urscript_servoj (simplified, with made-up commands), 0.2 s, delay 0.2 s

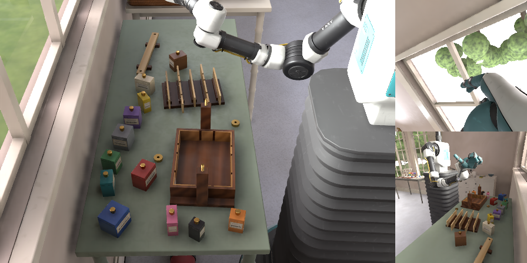R joints 20 18 91 -68 -43 -41, 546 -471 435, 15 -90 41, 98 7 -19, 96, tips 15 -12 123, 23 106 124, 6 106 125, -10 40 66, -21 39 60. Torso joints 427. Base. Camera 397 841 1030, 4 -71 -70, -100 -5 0
servoj([0.3442, 0.3101, 1.5896, -1.1946, -0.7465, -0.7206])
rq_move(0)
set_thumb([0.015, -0.012, 0.123])
set_index([0.023, 0.106, 0.124])
set_middle([0.006, 0.106, 0.125])
set_ring([-0.010, 0.040, 0.066])
set_little([-0.021, 0.039, 0.060])
set_torso([0.427])
set_base([0.000, 0.000, 0.0000])

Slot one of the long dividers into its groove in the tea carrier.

servoj([0.4576, 0.2375, 1.5774, -0.9520, -1.1582, -0.3397])
set_middle([0.005, 0.106, 0.125])
set_little([-0.021, 0.039, 0.061])
